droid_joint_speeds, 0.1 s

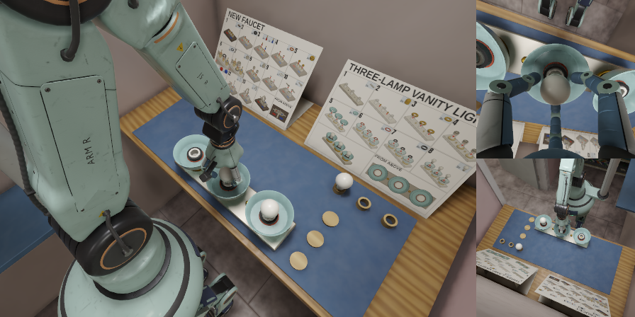R joints -3 7 144 0 23 -74, 270 17 135, -1 1 -100, 23 97 0, 55, tips 0 -36 147, 31 18 147, -31 18 147. Torso joints 291. Base. Camera 41 -279 743, 39 42 -82, 69 -72 -4

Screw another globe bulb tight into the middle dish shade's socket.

[-0.01, 0.00, 0.00, -0.04, 0.00, -2.17, 0.61, 0.000, 0.000, 0.000, 0.000, 0.000, 0.000, 0.000, 0.000, 0.000, 0.000, 0.000, 0.000, 0.00]
